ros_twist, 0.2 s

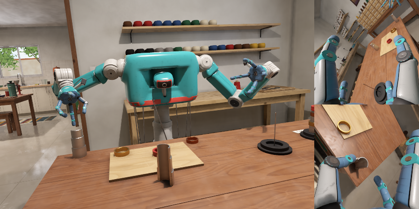R 363 -452 168, 69 22 -69, 29 -96 -2, 54, tips 0 -37 123, 94 0 110, 0 31 122, -94 0 110. L 420 295 257, 39 -92 -7, -92 -38 -10, 126, tips 0 73 123, 73 0 123, 0 -73 123, -73 0 123. Base. Camera 1169 -303 319, -96 23 -18, 24 97 -7

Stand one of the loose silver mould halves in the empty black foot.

right_twist: {linear: {x: 0.013, y: -0.018, z: -0.042}, angular: {x: -0.11, y: 0.13, z: -0.13}}
right_gripper: {position: 0.058}
right_thumb: {thumb_x: 0.000, thumb_y: 0.015, thumb_z: -0.001}
right_index: {index_x: 0.000, index_y: 0.000, index_z: 0.000}
right_middle: {middle_x: 0.000, middle_y: 0.000, middle_z: 0.000}
right_ring: {ring_x: 0.000, ring_y: 0.000, ring_z: 0.000}
left_twist: {linear: {x: 0.000, y: 0.000, z: 0.000}, angular: {x: 0.00, y: 0.00, z: 0.00}}
left_gripper: {position: 0.126}
left_thumb: {thumb_x: 0.000, thumb_y: 0.000, thumb_z: 0.000}
left_index: {index_x: 0.000, index_y: 0.000, index_z: 0.000}
left_middle: {middle_x: 0.000, middle_y: 0.000, middle_z: 0.000}
left_ring: {ring_x: 0.000, ring_y: 0.000, ring_z: 0.000}
cmd_vel: {linear: {x: 0.000, y: 0.000}, angular: {z: 0.00}}
